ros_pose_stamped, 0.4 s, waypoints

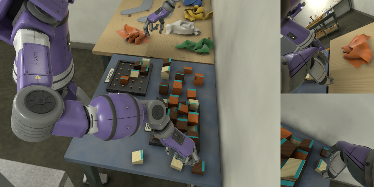R 442 -438 57, 0 0 -100, 89 -46 0, 51, tips 15 14 124, 24 80 125, 6 80 125, -10 40 66. L 423 258 118, -1 1 -100, 99 15 -1, 51, tips 15 -13 124, 23 -80 125, 6 -80 125, -10 -41 66. Base. Camera 298 -804 730, 3 70 -71, 100 -5 -1
right_pose: {position: {x: 0.4420, y: -0.4384, z: 0.0565}, orientation: {x: 0.854, y: 0.520, z: 0.000, w: 0.001}}
right_gripper: {position: 0.0506}
right_thumb: {thumb_x: 0.0150, thumb_y: 0.0142, thumb_z: 0.1242}
right_index: {index_x: 0.0236, index_y: 0.0795, index_z: 0.1254}
right_middle: {middle_x: 0.0060, middle_y: 0.0799, middle_z: 0.1251}
right_ring: {ring_x: -0.0101, ring_y: 0.0401, ring_z: 0.0661}
left_pose: {position: {x: 0.4234, y: 0.2584, z: 0.1180}, orientation: {x: -0.652, y: -0.759, z: -0.001, w: 0.006}}
left_gripper: {position: 0.0515}
left_thumb: {thumb_x: 0.0146, thumb_y: -0.0134, thumb_z: 0.1243}
left_index: {index_x: 0.0234, index_y: -0.0798, index_z: 0.1255}
left_middle: {middle_x: 0.0060, middle_y: -0.0799, middle_z: 0.1255}
left_ring: {ring_x: -0.0100, ring_y: -0.0406, ring_z: 0.0660}
base: {forward: 0.0000, left: 0.0000, turn_left: 0.000}

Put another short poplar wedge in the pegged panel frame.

right_pose: {position: {x: 0.4418, y: -0.4379, z: 0.0515}, orientation: {x: 0.856, y: 0.517, z: -0.001, w: -0.001}}
right_gripper: {position: 0.0502}
right_thumb: {thumb_x: 0.0151, thumb_y: 0.0134, thumb_z: 0.1243}
right_index: {index_x: 0.0237, index_y: 0.0789, index_z: 0.1256}
right_middle: {middle_x: 0.0060, middle_y: 0.0802, middle_z: 0.1253}
right_ring: {ring_x: -0.0101, ring_y: 0.0404, ring_z: 0.0659}
left_pose: {position: {x: 0.4235, y: 0.2588, z: 0.1176}, orientation: {x: -0.651, y: -0.759, z: -0.001, w: 0.002}}
left_gripper: {position: 0.0514}
left_thumb: {thumb_x: 0.0147, thumb_y: -0.0133, thumb_z: 0.1243}
left_index: {index_x: 0.0234, index_y: -0.0793, index_z: 0.1255}
left_middle: {middle_x: 0.0060, middle_y: -0.0800, middle_z: 0.1255}
left_ring: {ring_x: -0.0100, ring_y: -0.0406, ring_z: 0.0651}
base: {forward: -0.0006, left: -0.0003, turn_left: -0.001}
